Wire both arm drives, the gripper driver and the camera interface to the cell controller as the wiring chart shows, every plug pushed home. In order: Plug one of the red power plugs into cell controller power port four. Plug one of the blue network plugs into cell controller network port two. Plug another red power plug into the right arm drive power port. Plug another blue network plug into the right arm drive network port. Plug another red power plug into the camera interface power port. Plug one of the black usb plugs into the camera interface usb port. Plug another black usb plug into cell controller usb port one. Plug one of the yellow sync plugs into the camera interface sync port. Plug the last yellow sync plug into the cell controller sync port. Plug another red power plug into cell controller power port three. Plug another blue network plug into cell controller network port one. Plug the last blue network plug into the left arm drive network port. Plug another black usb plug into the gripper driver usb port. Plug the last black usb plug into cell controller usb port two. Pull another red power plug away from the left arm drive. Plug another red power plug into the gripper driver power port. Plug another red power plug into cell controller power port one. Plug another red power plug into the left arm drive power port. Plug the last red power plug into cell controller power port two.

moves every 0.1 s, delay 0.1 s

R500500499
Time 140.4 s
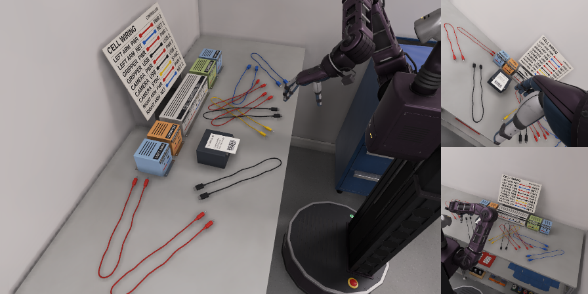C547 R559633420500600500404500529080t513490603i518589604m503590605r489590602l476588586e602578478

hold
Ri501500500r500491501l500498501
Rm501500500r500464495l502480506
Ri502500500m502500500r502446473l505455497
Rr502455456l506448474
Rl504466460
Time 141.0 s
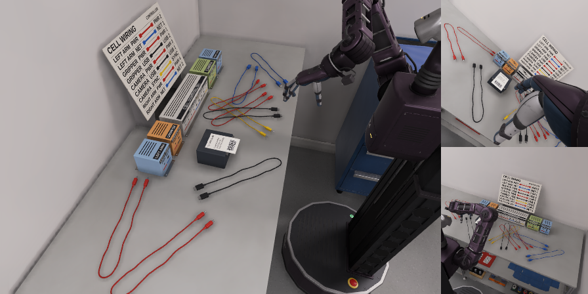C547 R559633420500600500404500529080t513490603i519589604m505590605r490544589l479555590e602578478

Rr501496480l502488467
Rl500499487
Rr500501496l500500496
Rr500501496l500501498 B501498505
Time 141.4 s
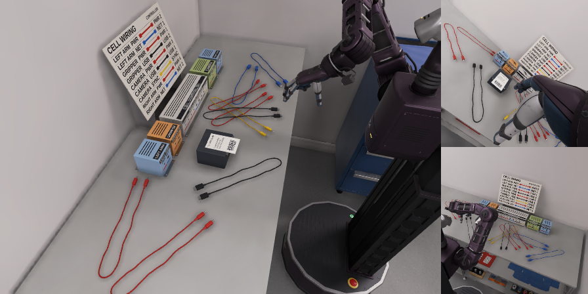C547 R559633420500600500404500529080t513489603i520589604m505590605r492533559l482532552e602578478

Rl500501498 B502494518
Rr500500499 B504488536
B506483551
B508479563
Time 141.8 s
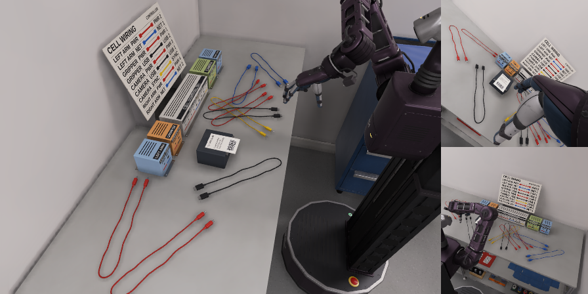C547 R558633417500600500402500522080t513489603i520589604m505590605r492534556l482533550e596578478

B508478569
B508478569
B508480563
B506483551
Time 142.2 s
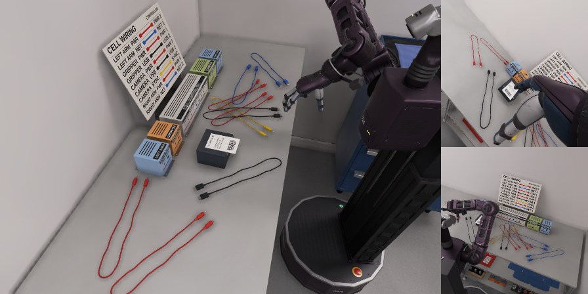C547 R558633409500600500400500503080t513489603i520589604m505590605r492534556l482533550e583578475

B504488536
B502494518
B501496512
B500493521
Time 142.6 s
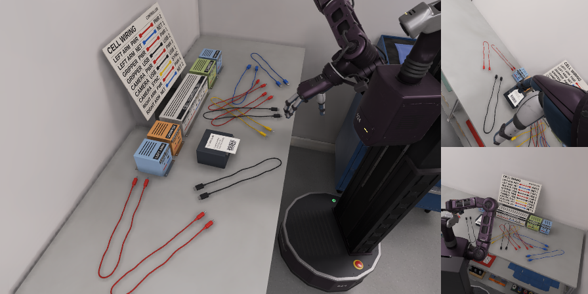C547 R558634405500600500400500494080t513489603i520589604m505590605r492534556l482533550e578578474

B499486538
B500480554
B500476565
B501475569
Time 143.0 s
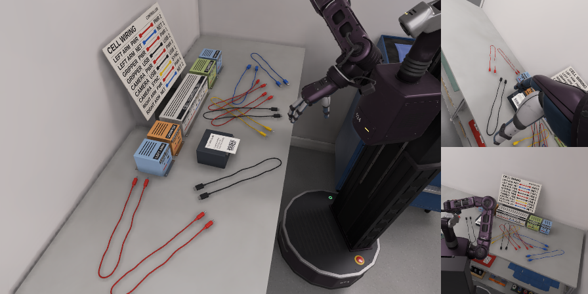C547 R561633400500600500402500482080t513489603i520589604m505590605r492534556l482533550e572578471

B500476567
B500479558
B500483546
B500489530
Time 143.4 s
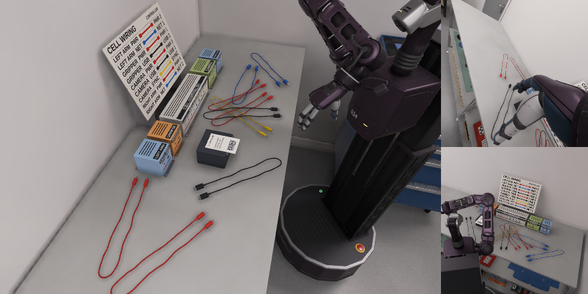C547 R567633395500600500407500465080t513489603i520589604m505590605r492534556l482533550e565578466

B500495515
B498496514
B496491527
B494485545
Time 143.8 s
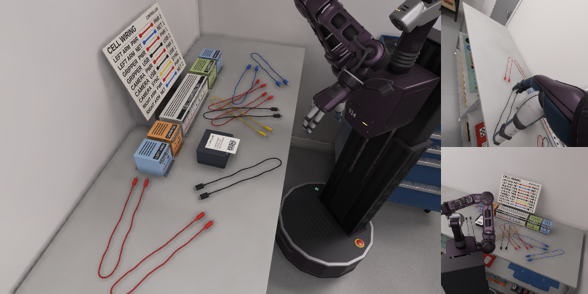C547 R569634392500600500409500459080t513489603i520589604m505590605r492534556l482533550e564578464

B493480559
B492477567
B492477569
B493479564
